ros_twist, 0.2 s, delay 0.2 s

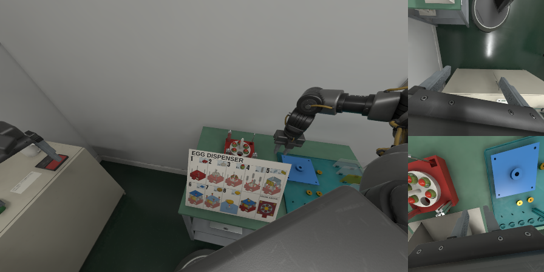R 392 -541 195, 0 -1 -100, -55 -83 0, 34. L 430 279 461, 0 0 -100, -71 71 0, 110. Base. Camera 124 -31 774, 63 -26 -73, -38 -93 0

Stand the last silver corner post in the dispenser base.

right_twist: {linear: {x: -0.213, y: -0.108, z: -0.019}, angular: {x: 0.00, y: 0.00, z: 0.00}}
right_gripper: {position: 0.034}
left_twist: {linear: {x: 0.000, y: 0.000, z: 0.000}, angular: {x: 0.00, y: 0.00, z: 0.00}}
left_gripper: {position: 0.110}
cmd_vel: {linear: {x: 0.000, y: 0.000}, angular: {z: 0.00}}
